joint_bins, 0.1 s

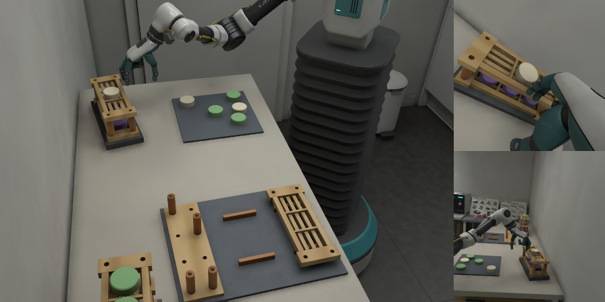R joints 27 40 91 14 -89 41, 507 -538 148, 1 -1 -100, 69 -72 1, 73, tips 15 4 125, 23 93 126, 7 90 126, -10 41 65, -22 40 58. Torso joints 401. Base. Camera 1593 347 912, -70 -37 -61, -47 88 1

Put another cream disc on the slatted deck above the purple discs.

111 132 146 129 124 145 188 128 128 128 128 128 128 128 128 128 128 127 129 128 128 128 128 128 128 128
